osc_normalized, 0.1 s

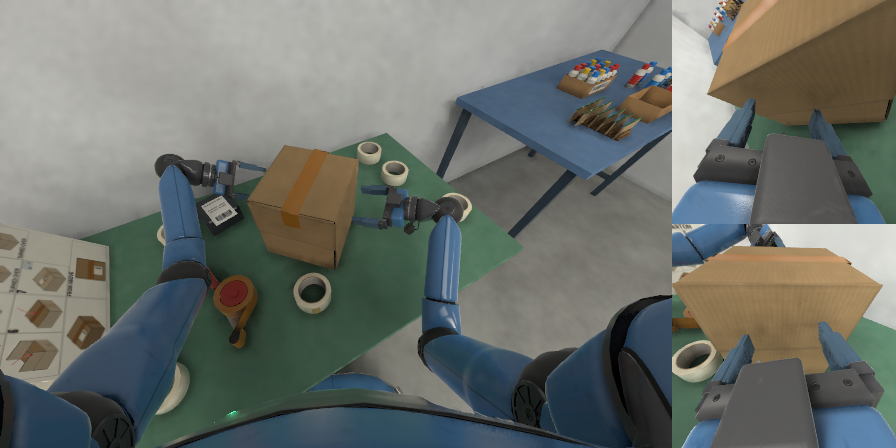R 572 -113 187, 39 89 -24, 92 -34 20, 94. L 678 186 189, 14 -88 -45, -66 25 -70, 78. Base. Camera 105 -5 719, 61 -5 -79, -7 -100 0

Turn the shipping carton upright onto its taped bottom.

[0.000, 0.000, 0.000, 0.000, 0.000, 0.000, -1.00, 0.000, 0.000, 0.000, 0.000, 0.000, 0.000, -1.00, 0.000, 0.000, 0.000]
